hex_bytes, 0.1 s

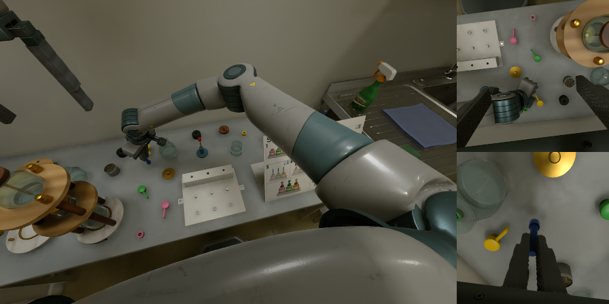R -373 605 392, -32 94 12, -33 1 -94, 10. L -351 210 246, 0 100 0, -97 0 -26, 128. Base. Head -15 55. Camera 1490, 0 82 57, 100 0 0

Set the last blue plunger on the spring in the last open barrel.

8DA78E75480C7FF83FFF38017F97FE800800800000800800800800800
